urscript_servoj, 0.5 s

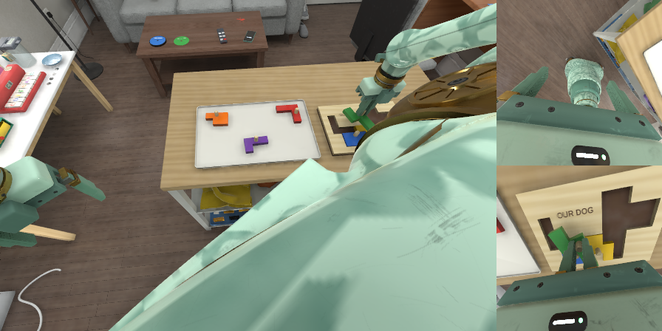R joints 47 105 -88 92 118 -51 27, 212 -642 83, 1 0 -100, -53 -85 -1, 13. L joints 71 36 -63 122 134 -142 134, 389 143 237, 0 0 -100, 0 -100 0, 110. Torso joints 353. Head -41 62. Camera 109 -43 590, 35 -31 -88, -66 -75 0
servoj([0.8155, 1.8352, -1.5367, 1.6115, 2.0574, -0.8906, 0.4672]) # right
rq_move(226) # right
servoj([1.2417, 0.6291, -1.0941, 2.1229, 2.3420, -2.4864, 2.3472]) # left
rq_move(0) # left
set_torso([0.353])
set_head([-0.7211, 1.0829])

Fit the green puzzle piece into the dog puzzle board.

servoj([0.8658, 1.8571, -1.7612, 1.3827, 2.3696, -0.8173, 0.2999]) # right
rq_move(255) # right
servoj([1.2449, 0.6290, -1.0954, 2.1230, 2.3444, -2.4868, 2.3488]) # left
